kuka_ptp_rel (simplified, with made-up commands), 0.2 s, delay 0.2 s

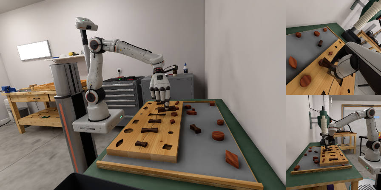R joints -3 9 107 -65 75 80, 599 -108 93, 3 -4 -100, 23 -97 5, 3, tips 22 49 176, 23 84 177, 9 64 90, -15 60 80, -31 60 72. Torso joints 394. Base. Camera 727 -876 369, -31 92 -25, 95 29 -10

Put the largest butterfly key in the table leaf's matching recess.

PTP_REL {A1 -0.45, A2 -0.25, A3 1.73, A4 -0.34, A5 2.79, A6 3.67}
GRIP(0.0)
